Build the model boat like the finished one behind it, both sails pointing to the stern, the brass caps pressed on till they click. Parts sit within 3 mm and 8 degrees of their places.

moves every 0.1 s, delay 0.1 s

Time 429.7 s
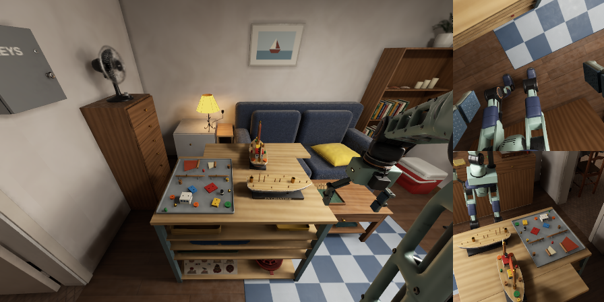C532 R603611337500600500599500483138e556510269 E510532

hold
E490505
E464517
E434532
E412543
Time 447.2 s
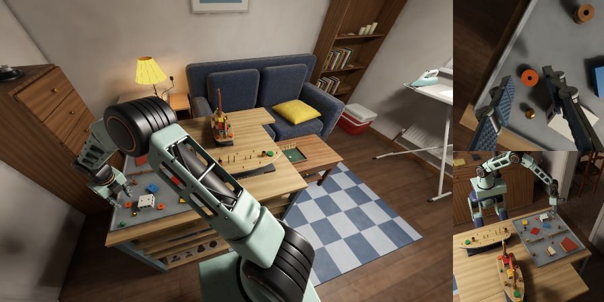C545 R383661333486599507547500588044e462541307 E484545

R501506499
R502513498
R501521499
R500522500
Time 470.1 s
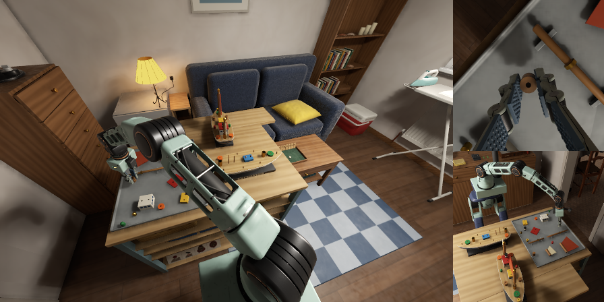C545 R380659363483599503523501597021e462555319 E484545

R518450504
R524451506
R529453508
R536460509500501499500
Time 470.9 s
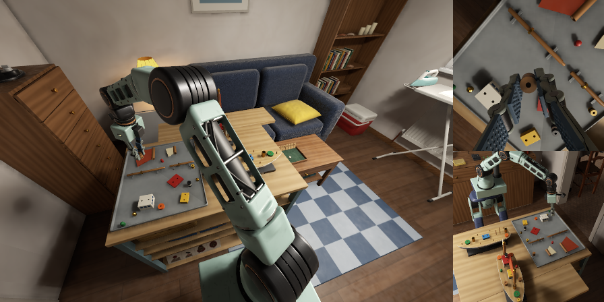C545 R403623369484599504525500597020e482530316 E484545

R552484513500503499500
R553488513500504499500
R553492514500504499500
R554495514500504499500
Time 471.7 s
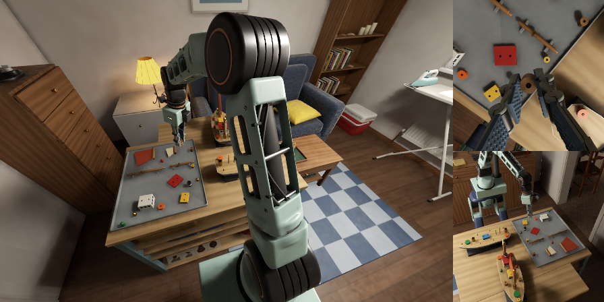C545 R449615381484599505536501593019e507515310 E484545

R553505513500504499500
R554507514500504499500
R554509514500504499500
R553510513500504500500
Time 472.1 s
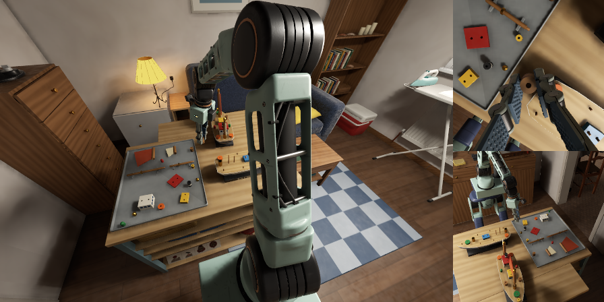C545 R473617388485599506542501591019e516513309 E484545

R553512513500504500500
R554513513500503499500
R553514514500503499500
R551516513
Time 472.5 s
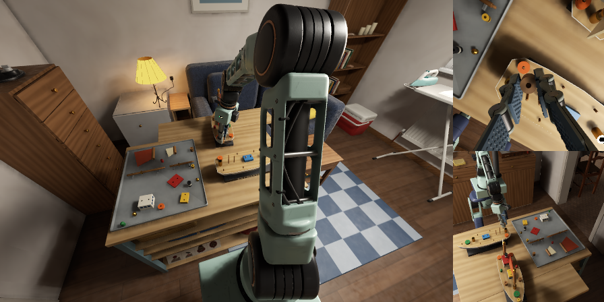C545 R499623394485599507547501588019e525514313 E484545

R551518513500502500500
R551520513
R550521513
R547525512
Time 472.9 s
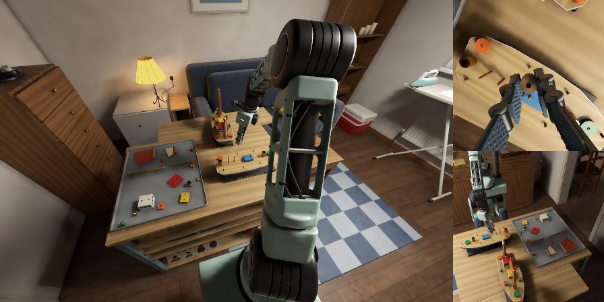C545 R518630399485599507549501587019e532518318 E484545

R542527511
R529527507
R516523503
R506513501
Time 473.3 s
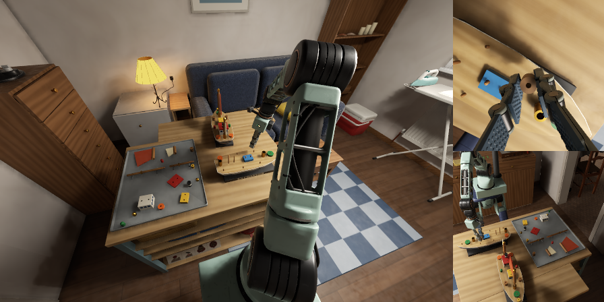C545 R535641404485599507549502587019e540525325 E484545

hold
hold
hold
R499503500501500500500
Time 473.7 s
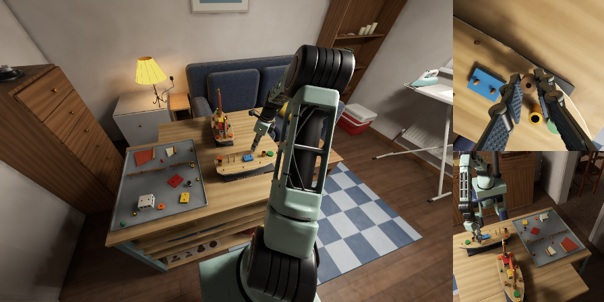C545 R537644404485599507549501587019e541527326 E484545

R499505500
R500506500
R500506500
R500507500
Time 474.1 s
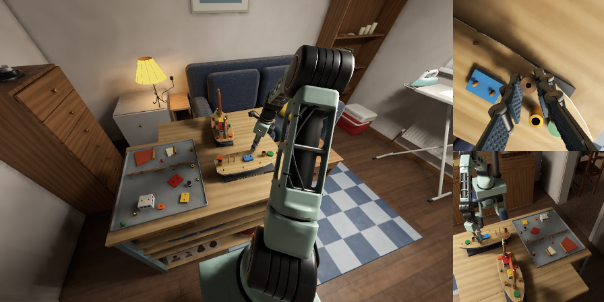C545 R537646404485599508549500587019e541527326 E484545

R500507500
R500508500
R500507500
hold
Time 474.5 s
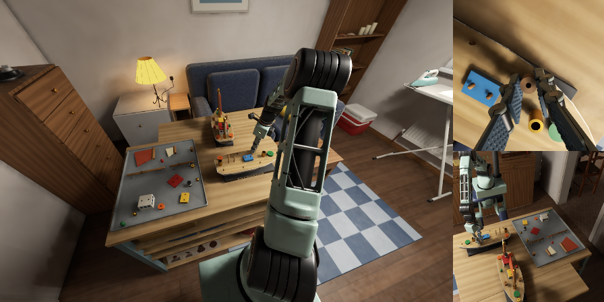C545 R537650404485599508549500587019e542529328 E484545

hold
hold
hold
R500500500500500501510
hold
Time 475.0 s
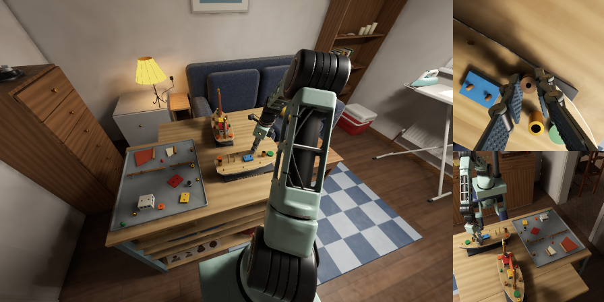C545 R537650404485599508549500587019e542529328 E484545

hold
hold
hold
hold
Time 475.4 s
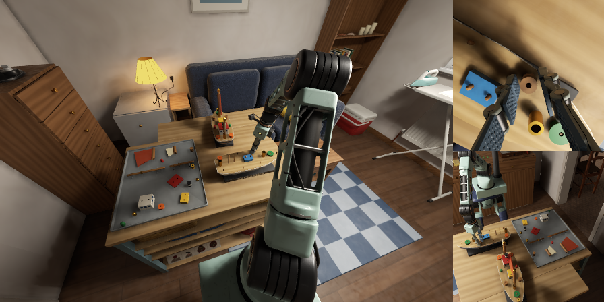C545 R537650404484598508549500587030e543529328 E484545

R500491500
R499480500
R496467500500501500500
R490460500
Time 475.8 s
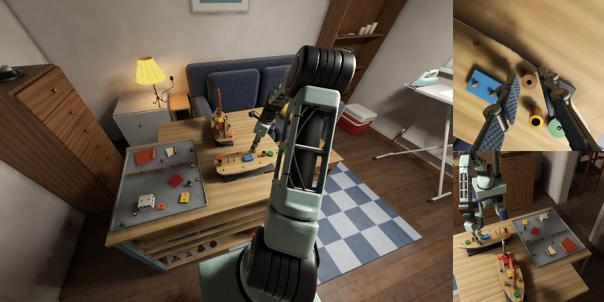C545 R536642404484598509550500587030e541525325 E484545

R477459500500501500500
R465464499500502501500
R455473500501502501500
R451483500501502501500
